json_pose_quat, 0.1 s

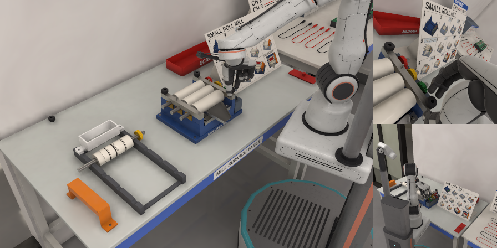R 421 68 947, 1 -6 -100, 17 -98 6, 40, tips 21 36 176, 34 97 178, 9 97 178, -14 57 93, -30 55 84. Base. Camera -55 1223 1762, 40 -67 -63, -86 -51 0
{"arm": {"position": [0.421, 0.068, 0.947], "rotation": [0.029, 0.996, 0.087, 0.002], "gripper": 0.040, "thumb": [0.021, 0.036, 0.176], "index": [0.034, 0.097, 0.178], "middle": [0.009, 0.097, 0.178], "ring": [-0.014, 0.057, 0.093], "little": [-0.030, 0.055, 0.084]}, "base": [0.000, 0.000, 0.000]}

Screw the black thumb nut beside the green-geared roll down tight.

{"arm": {"position": [0.422, 0.067, 0.947], "ring": [-0.014, 0.058, 0.093], "little": [-0.030, 0.055, 0.085]}}
